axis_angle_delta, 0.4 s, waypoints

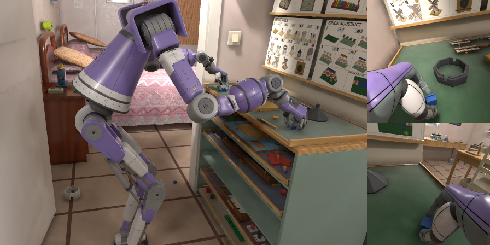R 615 -316 827, 27 28 -92, 71 -71 0, 19, tips 15 23 124, 15 71 125, 6 44 74, -10 40 66. L 569 292 831, 11 -39 -91, -97 -25 -1, 15, tips 15 -26 124, 15 -68 126, 6 -43 74, -10 -40 67. Base. Camera -161 -1262 1235, 29 89 -35, 96 -29 5

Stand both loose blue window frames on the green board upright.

right position: 0.2 0.2 0.1; rotation: -0.72 0.70 0.00 21.7; gripper: 1.9; thumb: -0.1 0.0 0.0; index: 0.0 0.0 0.0; middle: 0.0 0.0 0.0; ring: 0.0 0.1 0.0
left position: 0.1 -0.3 0.2; rotation: 0.96 0.27 0.00 20.9; gripper: 1.4; thumb: 0.0 0.0 0.0; index: 0.0 0.1 0.0; middle: -0.1 0.0 0.1; ring: 0.0 -0.1 0.0
base: 0.0 0.0 0.0
